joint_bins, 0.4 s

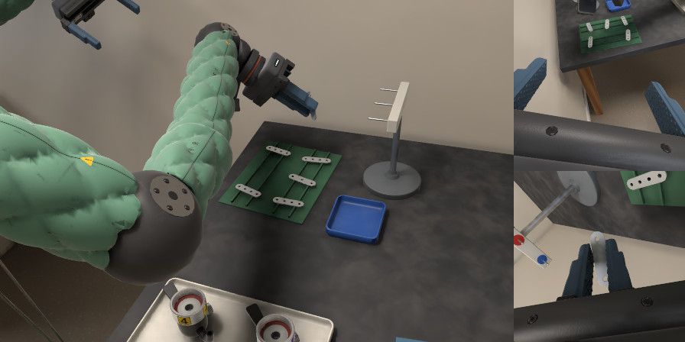R joints 48 12 -75 88 -4 -96 29, 827 70 131, 71 -35 -61, -30 64 -71, 15. L joints -24 29 22 135 78 -65 117, 510 349 267, 59 -66 -46, -81 -50 -32, 110. Torso joints 827. Camera 494 -712 606, 22 78 -59, 94 -32 -8

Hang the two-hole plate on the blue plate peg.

115 115 158 110 101 124 214 1 128 128 128 128 128 128 128 255 128
